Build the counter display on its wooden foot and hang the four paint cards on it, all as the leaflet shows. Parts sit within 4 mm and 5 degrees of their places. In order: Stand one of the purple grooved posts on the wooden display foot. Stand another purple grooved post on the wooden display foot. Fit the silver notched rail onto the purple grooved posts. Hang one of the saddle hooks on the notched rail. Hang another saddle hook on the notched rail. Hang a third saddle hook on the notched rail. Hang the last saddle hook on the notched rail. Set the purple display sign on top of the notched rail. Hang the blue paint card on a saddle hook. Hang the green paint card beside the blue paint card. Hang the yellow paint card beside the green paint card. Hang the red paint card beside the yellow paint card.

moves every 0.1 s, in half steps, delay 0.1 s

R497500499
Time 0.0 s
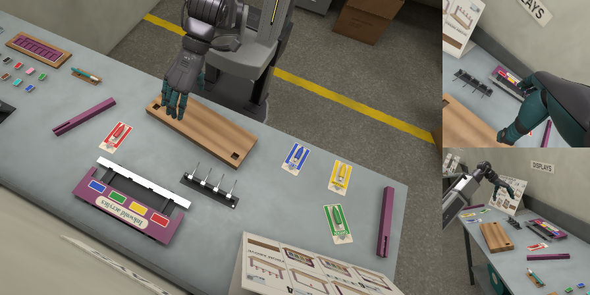C562 R487639359500600500452500412093t515490622i521603619m504605623r487605619l472601598e499605405

R489504502500504500500t500504500i500497501m500496500r500496500l500498501
R477510504500512500500t500507500i500494502m500493500r500493500l500495503
R460518507499520498500t500510500i500491503m500490500r500490500l500493504
R445526509502526499500t500510500i500490503m500489500r500490500l500493503
R435530513502532499500t500511500i500490502m500489500r500490500l501493503
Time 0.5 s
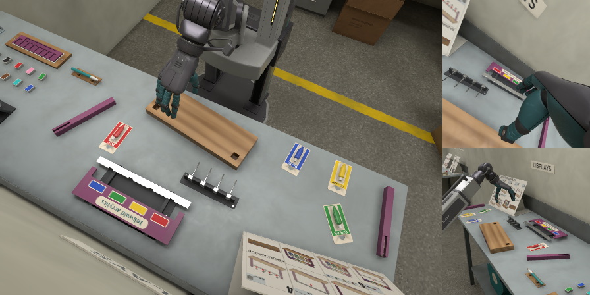C562 R480643361500600500440500420079t515500622i521594622m504594623r488595620l472594602e496608405

R432532515500536500500t500511500i500489501m500489500r500490500l501493503
R429534514500536500500t500510500i500489501m500489500r500489500l500494502
R429532514500536500500t500507500i500489500m500489500r500489500l500493502
R429532514500538500500t500506500i500490500m500493500r500490500l500492502
R429534514501538502500t500505500i500498500m500495500r500496500l500493502
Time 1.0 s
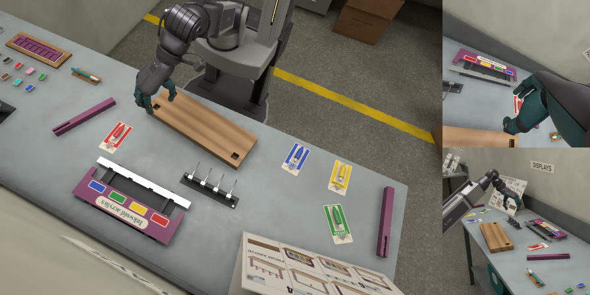C562 R461652365502600499416501445048t515514622i521577623m504578623r488578620l472583606e486615404

R429534514501536502500t500506500i500498500m500496500r500497500l500493502
R429534514500536500500t500499500i500496500m500498500
R431532513500536500500t501511498i500489499m500494499
R429532514501536502500t500499500i500499500m500499500
R429534514503536501500t500501500
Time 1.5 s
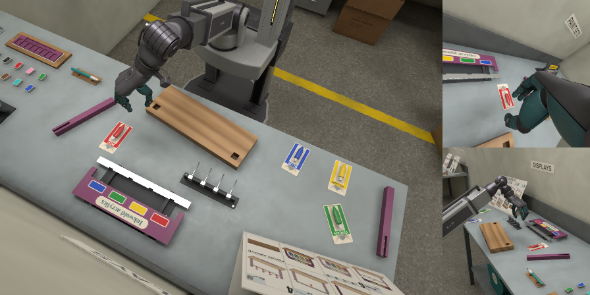C562 R444660369502600499404501473034t516522622i521569623m504572623r488575620l472576607e478621401

R431534513502538499500t499498500m500502500
R431534513501538502500
R432532515501536502500
R432534515501536502500
R429534514501536502500
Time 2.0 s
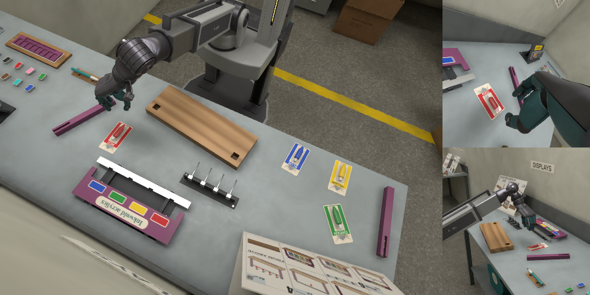C562 R424671373502600499401502512038t515521622i521574623m504574623r488575620l472576607e461630395

R429534514501536502500
R431534513501536502500
R431534513501536502500
R431534513501536502500
R430532516499536503500
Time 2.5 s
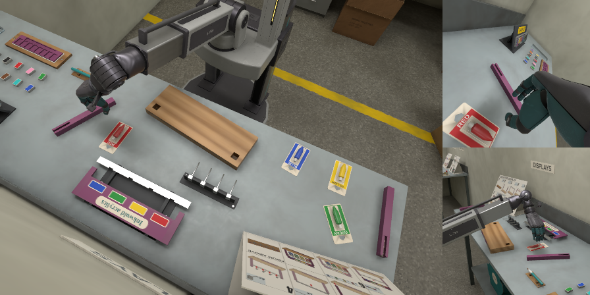C562 R405680378501600499411501545038t515521622i521574623m504574623r488575620l472576607e443637389

R432534515501536502500
R437532512500534500500
R443528511500530500500
R455520511501522502500
R467516508501516502500
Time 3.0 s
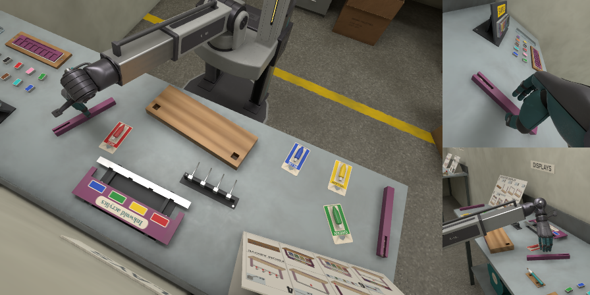C562 R390687381500600499427500568038t515521622i521574623m504574623r488575620l472576607e428643385

R481510504500510500500
R493504500500504500500
hold
hold
hold
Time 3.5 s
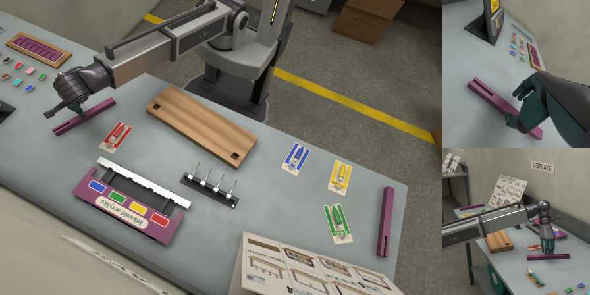C562 R387689382499600499431500572038t515521622i521574623m504574623r488575620l472576607e423645384

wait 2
R501512502
R505524504501500502500
R504532502
R500532500t500501500i500497500m500499500r500497500l500498500
R497528499i500498500m500501500r500496500l500497500
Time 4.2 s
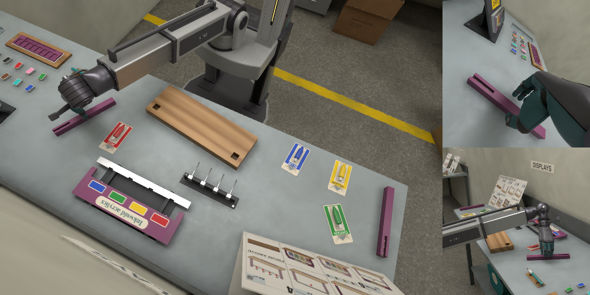C562 R387695382499600500431499572038t515521622i521574623m504574623r488575620l472576607e425650384

R498524501t501506499i500495499m500499500
R500514500t500501500i500499499
R500504500i500499500m500501500
Rt500506499i500496500m500499500
Rt500500501i500502500r500497500l500495500
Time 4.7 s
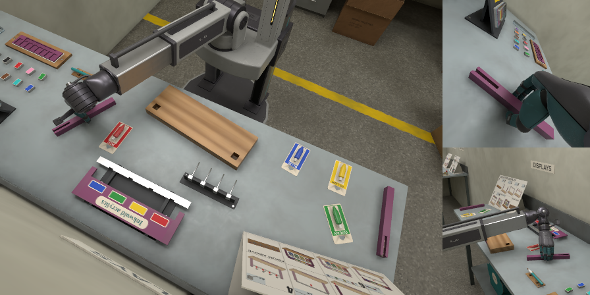C562 R387699382499600500431499572034t515523621i521570623m504574623r488571620l472573607e425653385

Rt500503501i500500501m500496500r500494500l500492500
Rt500503501i500498500m500496500r500494500l501492500
Ri500495500m500496500r500494500l501494500
Rt500505500i500493499m500496500r500494500
Rt500505500m500496501r500494500l500496500
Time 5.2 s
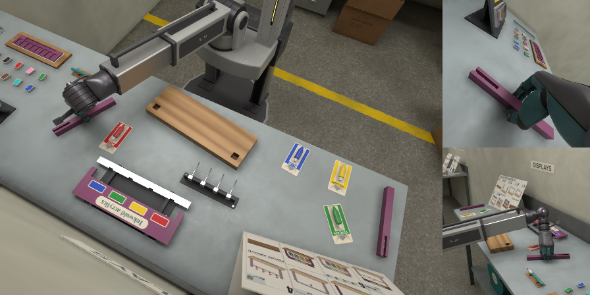C562 R387699382499600500431499572023t515529622i521566623m504568623r488564620l473564608e425653385

Rt499500500m500496501
Rt500500499i500501500m500495500r500499499l500497500
Rm500494499l500497500
Rm500494499l500497500
Rt500505499i500499500m500499500r500499500l500501500
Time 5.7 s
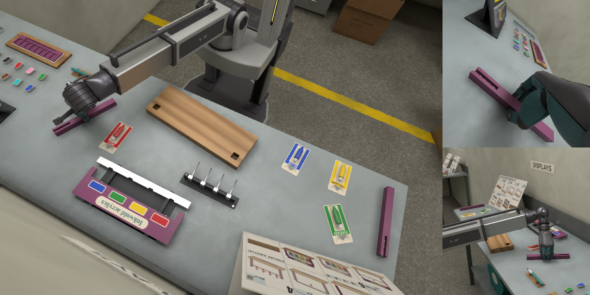C562 R387699382499600500431499572021t515528622i521565623m504562623r487561620l472559608e425653385

Rt501514496i500495499m500498499r500499500
Rt502521493i499491498m500496498r500498499
Rt502521492i499490497m500493497r500496499
R497492499i499489497m501492496
R499474498t501520493i500488497m501492497
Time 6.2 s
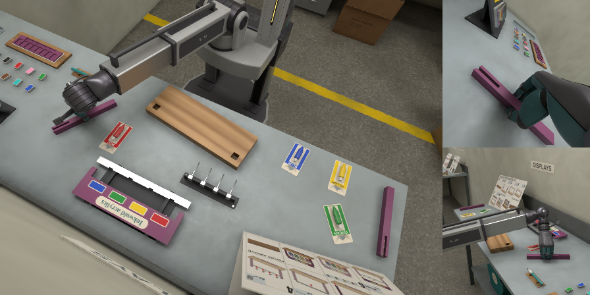C562 R387699382499600500431499572017t516531621i521564623m504562623r487560619l472560608e425653385

R499458498498500501500r501497499l500499500
R499450498497500502500
R497452499495500503500
R496464498493500504500
R498480497493500504500
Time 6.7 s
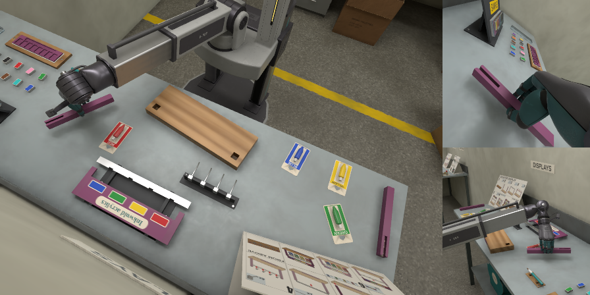C562 R387688382497600498431500572017t517531622i521564623m504562623r488559619l472559608e425644385

hold
R499498498t499520492
hold
hold
R498498501
R498492501e502492499
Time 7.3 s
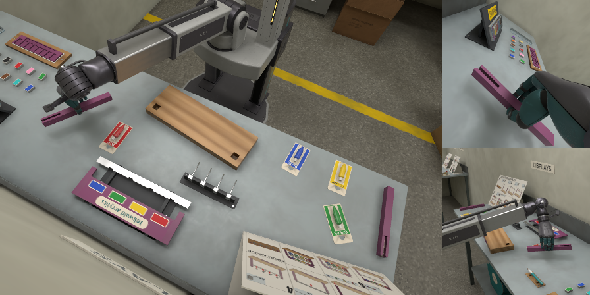C562 R387685381495600495431501572017t516531622i521564623m504562623r488560619l472559608e425642386

R500484500e502484499
R499474498e501474497
R499466498e501466497
R498458501e500458500
R498452501e502452499
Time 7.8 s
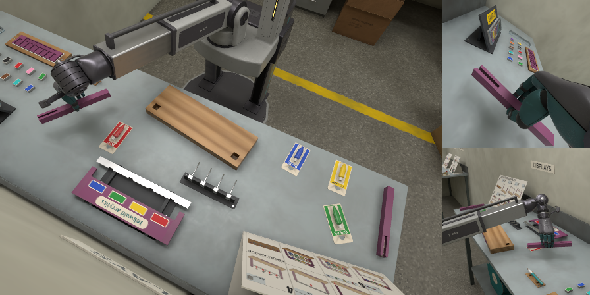C562 R387679381495600495431501572017t516531622i521564623m504562623r488560619l472559608e425636386

R500444500e500446500
R500446500e502448499
R499458498t498519493e500458500
R497468499e501468497
R498466501e500466500
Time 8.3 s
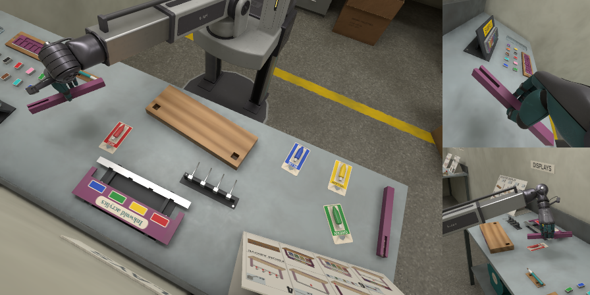C562 R387666381495600495431501572017t516531622i521564623m504562623r488560619l472559608e425623386

R500458500e502458499
R499456498e500456500
R499470498e502468499
R498468501e500468500
R498458501e502458499
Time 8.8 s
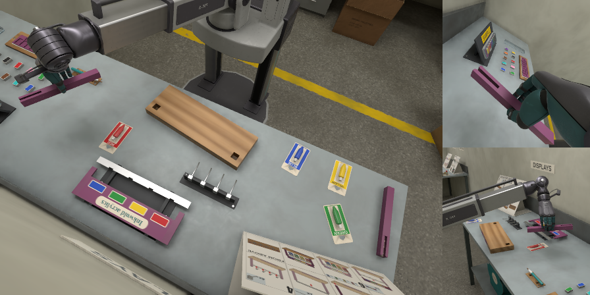C562 R387656381495600495431501572017t515531622i521563623m504562623r488560619l472559608e425613386

R500454500e502454499
R499456498e501456497
R499456498e501456497
R498454501e500454500
R498454501e502454499
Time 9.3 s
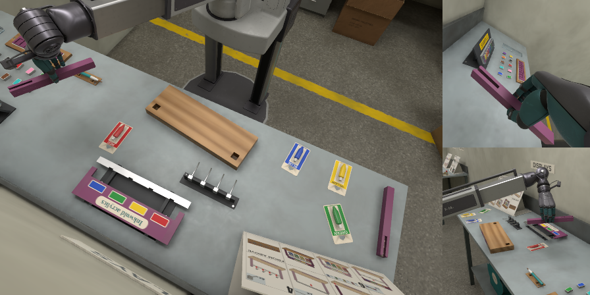C562 R387643381495600495431501572017t515531622i521563623m504562623r488560619l472559608e425598386

R498456501e500456500
R499456498e501456497
R499456498e501456497
R500454500e502454499
R498454501e500454500
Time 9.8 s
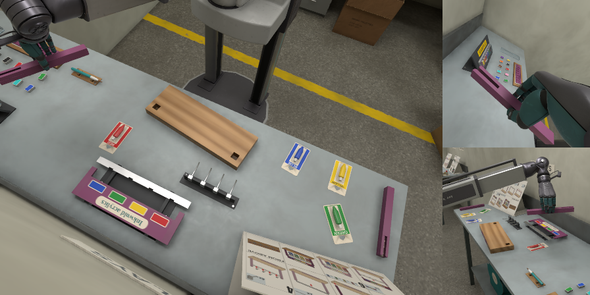C562 R387631381495600495431501572017t515531622i521563623m504562623r488560619l472559608e425586386

R497456499e501456497
R499462498e502460499
R500468500e500468500
R500478500e501476502
R497488499
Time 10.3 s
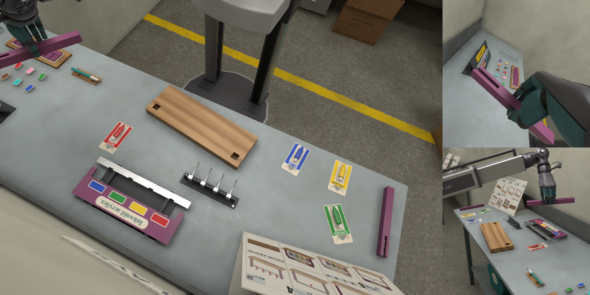C562 R387620381495600495431501572017t515531622i521563623m504562623r488560619l472559608e425576386

hold
hold
R500498500
hold
hold
B500501500
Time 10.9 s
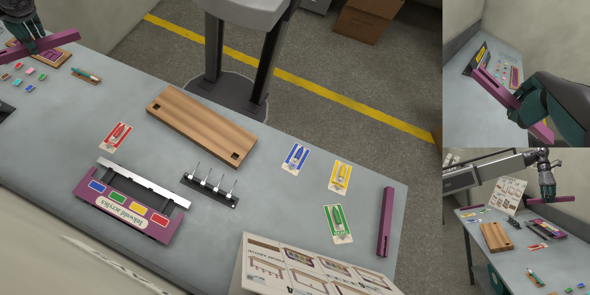C562 R387620381495600495431501572017t515531622i521563623m504562623r488560619l472559608e425576386

B498506500
B496513500
B494521500
B492529500
B490535501
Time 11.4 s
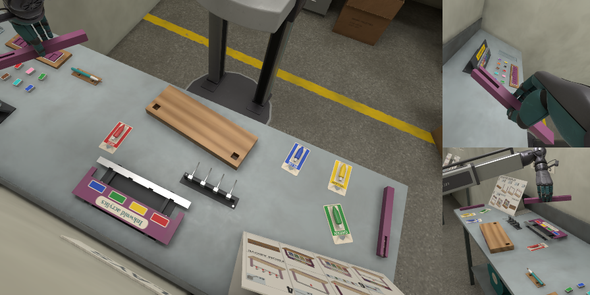C562 R395620379496600494431501572017t515531622i521563623m504562623r488560619l472559608e434576384

B489541501
B487546500
B486551500
B485554501
B484556501
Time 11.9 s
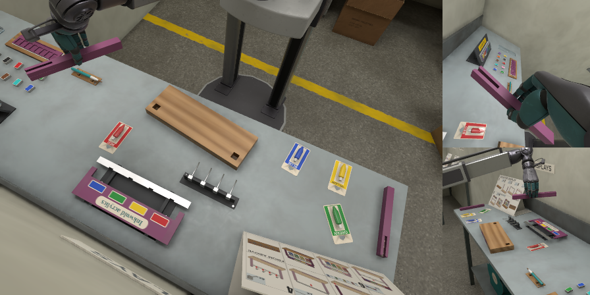C562 R422620373495600495431501572017t515531622i521563623m504562623r488560619l472559608e461576377

B484557501
B484557500
B485556500
B485554501
B486550501
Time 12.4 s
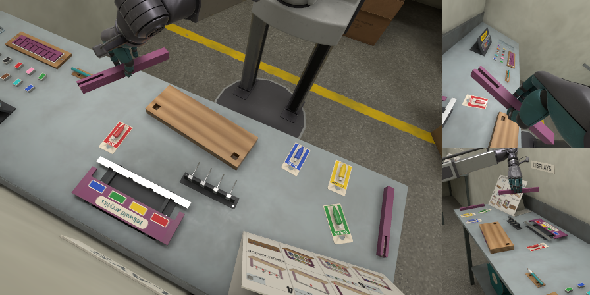C562 R454619365495600495430501572017t515531622i521563623m504562623r488560619l472559608e492576370

B487546500
B489540500
B491534501
B493526501
B494519500
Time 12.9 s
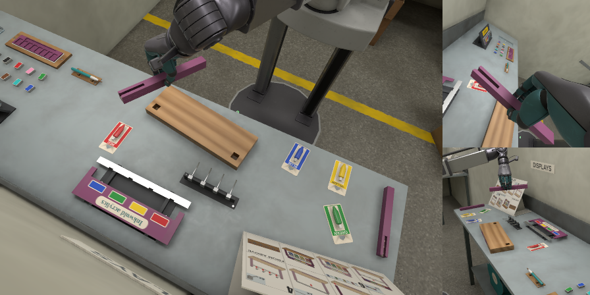C562 R474619360495600495430501572017t515531622i521563623m504562623r488560619l472559608e510576366

B496511500
hold
hold
R500504500495494499500
R509508499489488497500
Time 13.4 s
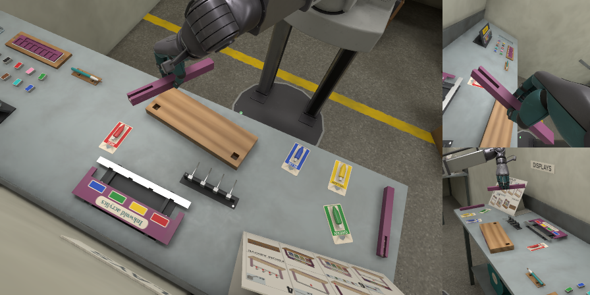C562 R477620360495600494430501571017t515531622i521563623m504562623r488560619l472559608e516576365

R513510502484484496500
R515514502478480494500
R517518501474476492500
R516520500474474492500
R516520500473474493500
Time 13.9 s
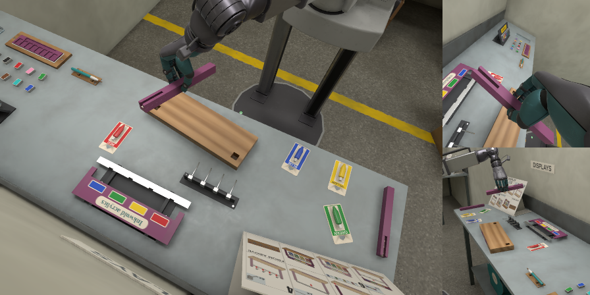C562 R482624359503597475418517555017t515531622i521563623m504562623r488560619l472559608e520577376

R516520500473474493500i500490497r500496498
R516520500473474493500
R518520499473474493500
R518522499473476493500
R518522499473476493500t500519493i499490498r500497499
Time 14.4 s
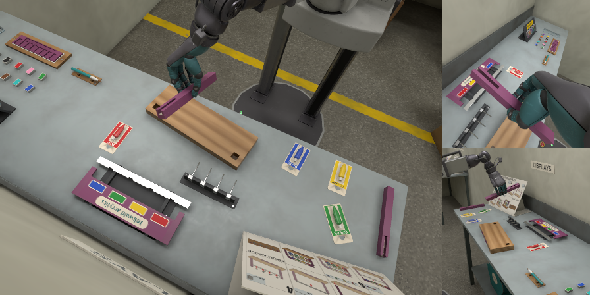C562 R488630358519586452409534525017t515531622i522563622m504562623r487560619l472559608e522585395

R518520499471474494500
R520522498471474494500
R520524498471476494500
R520522495471476494500
R523524496471476494500
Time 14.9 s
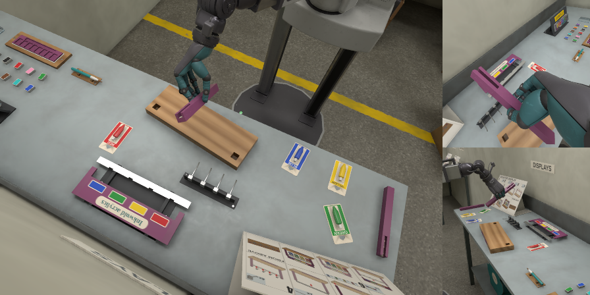C562 R494635357535571439409541496017t515531622i521563623m504562623r487560619l472559608e521593407

R523526496471476494500
R525528495471476494500
R528530493471476494500
R529532490471476494500
R529532490469476495500
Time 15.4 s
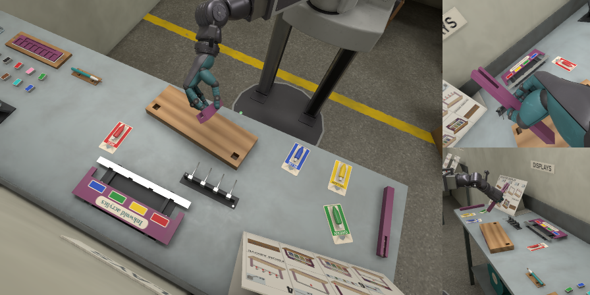C562 R503642354554549432416538461017t515531622i521563623m504562623r487560619l472559608e519610416

R526534489469478495500
R528534488469478495500
R530534487467478496500
R528534485468480498500
R528534485468482498500
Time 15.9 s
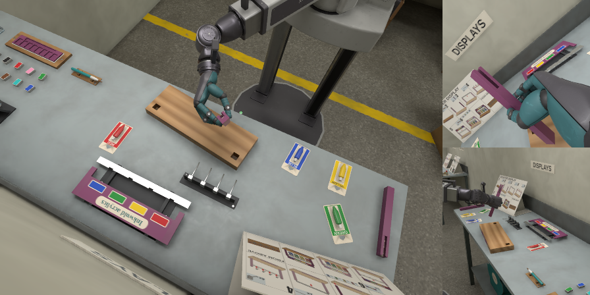C562 R511649351568529432426527438017t515531622i521563623m504562623r487560619l472559608e517625418

R527534486467482496500
R527534486466480497500
R528532485467482499500
R525530487471484499500
R522526489476486498500
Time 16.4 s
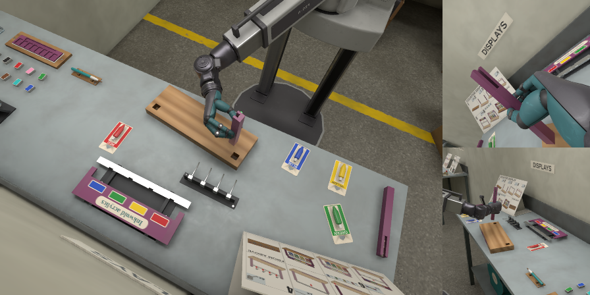C562 R519657348579508439439505421017t515531622i521563623m504562623r487560619l472559608e515646415

R515520491483488499500
R510514494487492498500
R505508497m500492496r501497499
hold
hold
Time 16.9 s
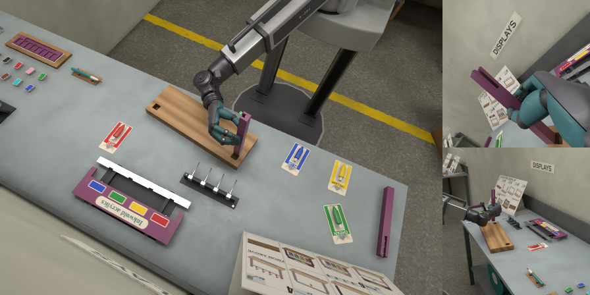C562 R523661346583499445445495417017t515531622i521563623m504561623r487560619l472559608e514657411

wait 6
R499500498
hold
hold
R499502498498500501500
R496506498496500500500
R496510498494500501500
R496512498494500501500
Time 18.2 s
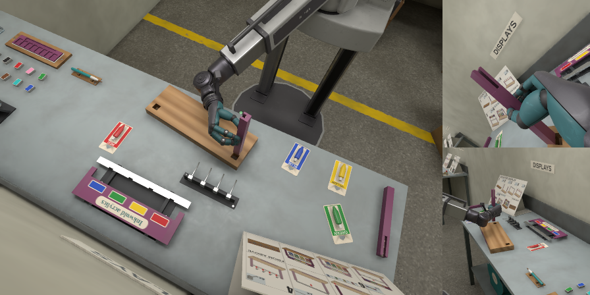C562 R522661346583499445445494417017t515531622i521563623m504561623r488560619l472559608e514658411

R497510499494500501500
R496510500494502501500
R495512499494502501500
R496510498
R499510498
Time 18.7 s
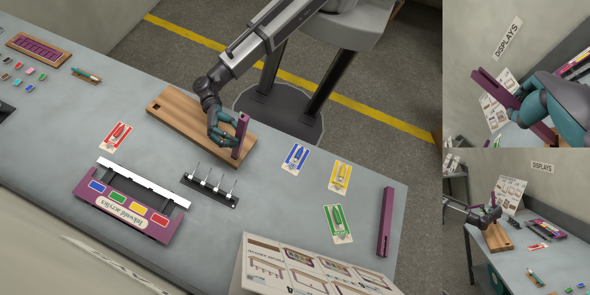C562 R521664346583497444444488418017t515531622i521563623m504561623r488560619l472559608e513663410

R500510500
R499510498
R499510498
R499512498
R499512498
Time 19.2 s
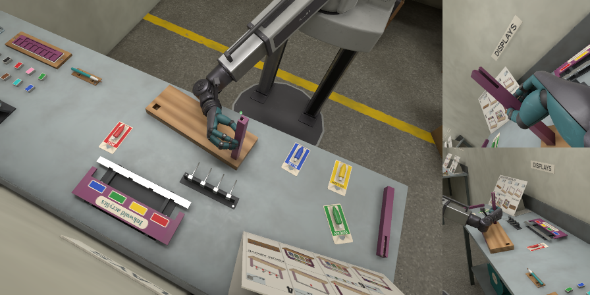C562 R521667346583497444444488418017t515531622i521563623m504561623r488560619l472559608e513665410

R499512498
R500510500
R500510500
R497510499
R497510499
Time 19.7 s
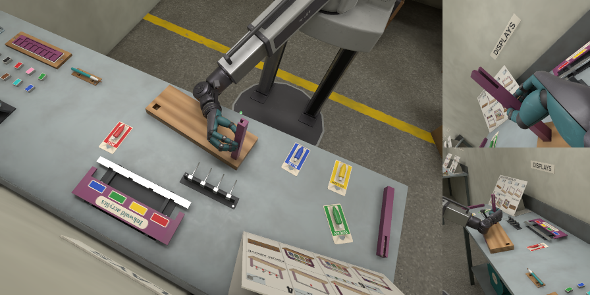C562 R521670346583497444444488418017t515531622i521563623m504561623r488560619l472559608e513668410

R499510498
R499508498
Rt499519493i500489497m500493497r500498500
R499500498
hold
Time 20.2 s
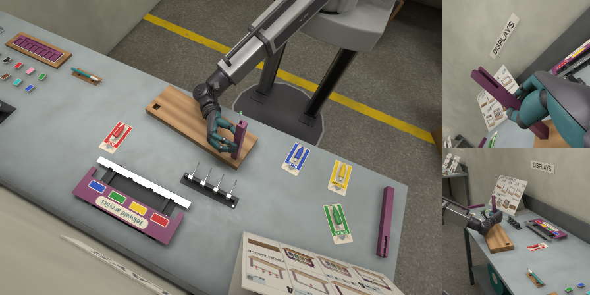C562 R521672346583497444444488418017t516531622i522563623m503561623r487560619l472559608e513669410

hold
Rr500497499
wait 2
Rt498516495i499491498m501494498
Rt499507498i500496499m500497499r500499500
Rt500500499i501500500m500501500r500501500
Rt500500499i500501500l500501500
Rt500500499i500501500m500501500r500501500l500502500
Rt500499500i500501500m500501500r500501500
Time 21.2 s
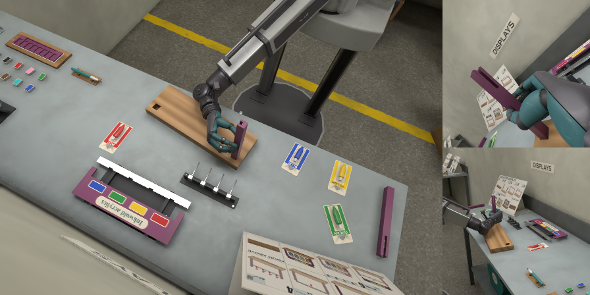C562 R521672346583497444444488418020t516528622i522565623m503563623r487561619l472560608e513669410

Rt500498500i500502500m500502500r500503500l500504500
Rt500494500i500506500m500507500r500507500l502503500
Rt500493500i499508500m500509500r500509500l500510500
Rt500496500r500510500l500512500
Ri499502500
hold
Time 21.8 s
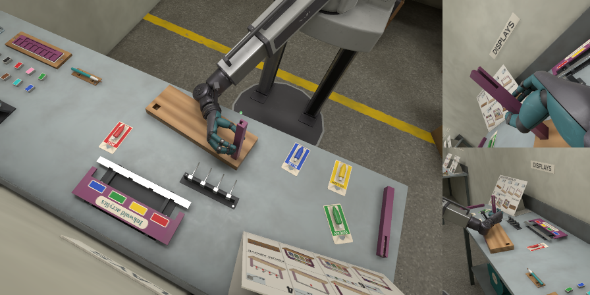C562 R521672346583497444444488418036t516522622i521573623m503572623r487572619l473572608e513669410

R498500501m501501500l500502500
R485502509
R467502519
R453498519499496505500
R448494510498492513500
